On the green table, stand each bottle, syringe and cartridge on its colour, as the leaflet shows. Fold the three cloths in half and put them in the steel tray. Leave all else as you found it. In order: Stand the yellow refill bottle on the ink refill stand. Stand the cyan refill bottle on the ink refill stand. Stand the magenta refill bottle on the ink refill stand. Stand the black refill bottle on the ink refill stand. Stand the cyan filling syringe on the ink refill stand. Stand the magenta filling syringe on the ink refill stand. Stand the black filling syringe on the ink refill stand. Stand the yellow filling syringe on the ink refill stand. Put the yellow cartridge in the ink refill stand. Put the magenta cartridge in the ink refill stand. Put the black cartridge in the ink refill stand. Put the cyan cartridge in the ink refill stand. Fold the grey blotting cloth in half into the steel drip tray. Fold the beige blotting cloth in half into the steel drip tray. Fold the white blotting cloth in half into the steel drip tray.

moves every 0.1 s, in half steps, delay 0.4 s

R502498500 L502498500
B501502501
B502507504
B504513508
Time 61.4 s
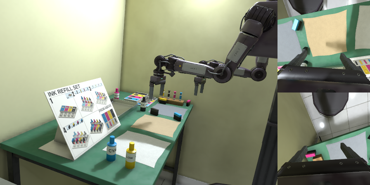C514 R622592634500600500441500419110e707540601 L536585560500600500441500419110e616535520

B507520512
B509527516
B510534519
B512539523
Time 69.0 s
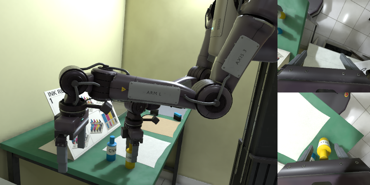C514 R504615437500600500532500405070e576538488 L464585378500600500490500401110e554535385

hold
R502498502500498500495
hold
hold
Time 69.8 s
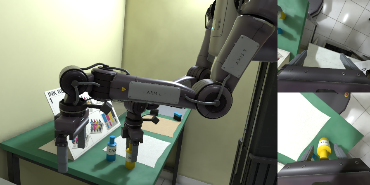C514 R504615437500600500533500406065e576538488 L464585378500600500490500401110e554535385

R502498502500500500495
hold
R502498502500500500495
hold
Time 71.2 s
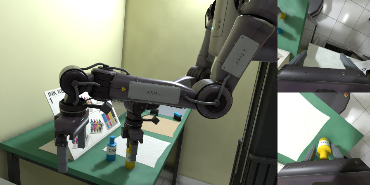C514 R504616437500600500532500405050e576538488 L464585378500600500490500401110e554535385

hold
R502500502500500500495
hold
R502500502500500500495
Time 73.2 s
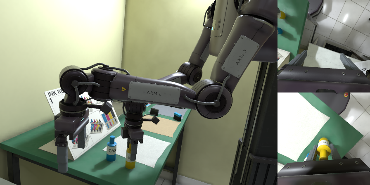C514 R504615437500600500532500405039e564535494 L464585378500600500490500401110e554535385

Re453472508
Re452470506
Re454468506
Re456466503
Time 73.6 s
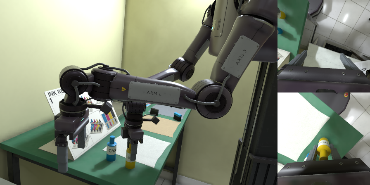C514 R504615437500600500532500405039e555530497 L464585378500600500490500401110e554535385

Re458464501
Re461464497
Re463462494
Re465462492
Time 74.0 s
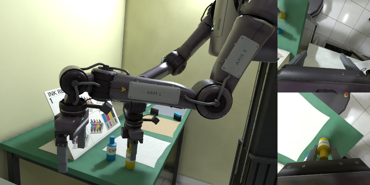C514 R504615437500600500532500405039e545524498 L464585378500600500490500401110e554535385

Re465460490
R502498502e469462490
R502490504e479474496
R502478504
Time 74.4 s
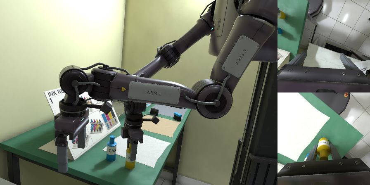C514 R504615437501600500532500405039e537516497 L464585378500600500490500401110e554535385

R502460504
R503444508e485476522
R506434519500504500500e482470534
R508430531500508500500e486474548
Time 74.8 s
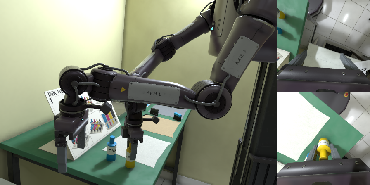C514 R504613437500600500532500405039e532510498 L464585378500600500490500401110e554535385

R510434545500510500500e493478559
R513438557500512500500e492468563
R516440563500514500500e486448564
R516444565500514500500e490442564
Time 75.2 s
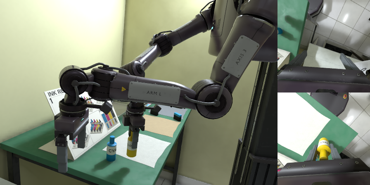C514 R505600441500600500529500404039e529505506 L464585378500600500490500401110e554535385

R514450569500514500500e496442563
R515458573500514498500e506452566
R515466577500512498500e520468568
R516472579500512500500e531478571
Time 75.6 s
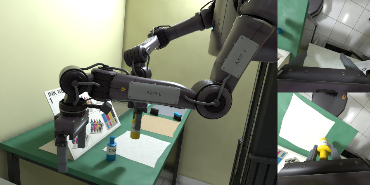C514 R508585456499600500518500402039e527495522 L464585378500600500490500401110e554535385

R516476583500512500500e537480570
R516478583500512500500e543480569
R514478583500512500500e546478565
R514480581502512500500e548478559
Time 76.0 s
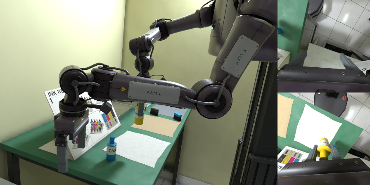C514 R511578473499600500508500400039e532487538 L464585378500600500490500401110e554535385

R513482571502510500500e544480549
R511484559500510500500
R509488541
R507492525500504500500
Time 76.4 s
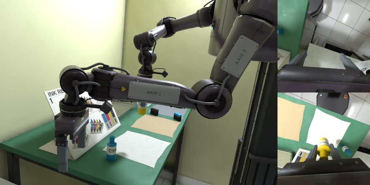C514 R514574491499600500499500400039e542482553 L464585379500600500490500401110e554535385

R503496512
hold
hold
hold
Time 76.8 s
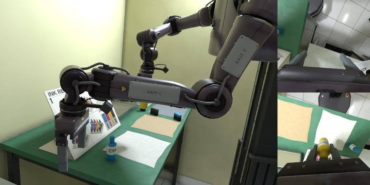C514 R515572499499600499495499400039e550479560 L465585379500600500490500401110e554535385

hold
hold
hold
R502498498
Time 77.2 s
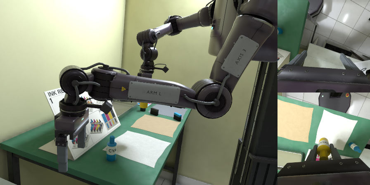C514 R515572499499600500494500400039e550479560 L464585379500600500490500401110e554535385

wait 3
L502498500
L499500506496504502500
L492504517493510507500
L488508532491516509500
L484510550490522513500
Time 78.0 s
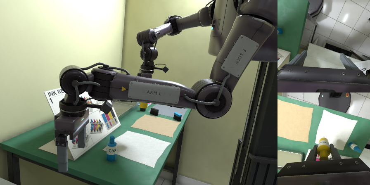C514 R515572499499600500494500400039e550479560 L464585379500600500490500401110e554535385

L485512572490528519500e518508500
L492514596494534521500e524508497
L504518618501538522500e522506499
R504498498 L519520637509540521500e520506502
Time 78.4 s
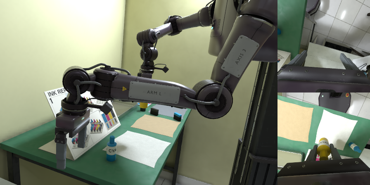C514 R515572499499600500494500400039e550479560 L462586384495600495481494402110e555536385

L540522646516540516500e522506501
L560520644519538510500e521506504
L573518632521534504500e519506504
L576514612520530500500e515504504
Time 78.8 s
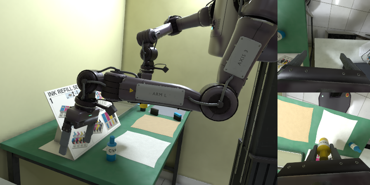C514 R515572499499600500494500400039e550479560 L461590407477597495457486411110e561538384

L569510584518524498500e513502504
L551506554514516496500e507502505
L527502525508508497500
L509500507
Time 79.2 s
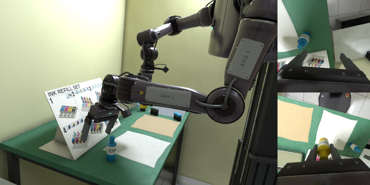C514 R515572499499600500494500400039e550479560 L474595438473595515435493424110e566539384

hold
hold
hold
hold
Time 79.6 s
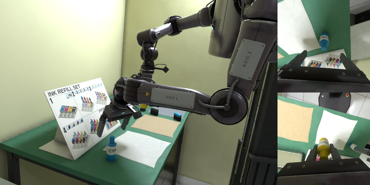C514 R515572499499600500494500400039e550479560 L482596448476594524428500431110e567539384

hold
L503496496
hold
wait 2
L502504498500500500460
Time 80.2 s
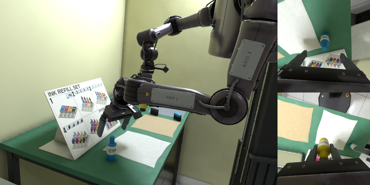C514 R515572499499600500494500400039e550479560 L482596448476594525428500431110e568539384

L502510498500500500460
L502518498500500500460
L502526498500500500460
L501536496500500500473
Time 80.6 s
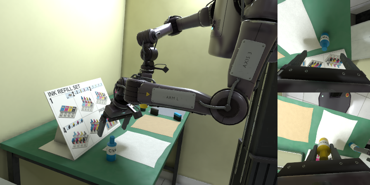C514 R515572499499600500494500400039e550479560 L483596448477594525428500431110e568539384

L501542496500500502500
L504546498
L502544498
L502538498
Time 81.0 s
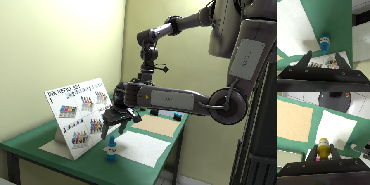C514 R515572499499600500494500400039e550479560 L483602448477594524428500431065e566539382

L502530498
L502522498
L502512498
hold
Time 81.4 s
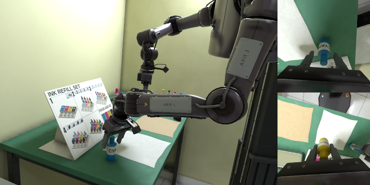C514 R515572499499600500494500400039e550479560 L482612448476594524428500431065e564538381

L502500498
hold
hold
L502498498500500500495
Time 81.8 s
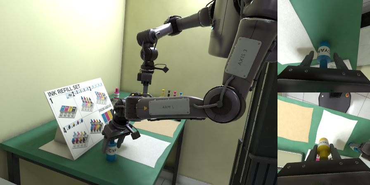C514 R515572499499600500494500400039e550479560 L483616448476594524428500431065e563538381

hold
L502498500500500500495
hold
L502498498500500500495
hold
L502498498500500500495
L502498498500500500495
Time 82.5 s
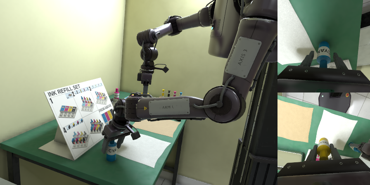C514 R515572499499600500494500400039e550479560 L483616448476594524428500431060e563538381

hold
hold
L502500500500500500495
hold
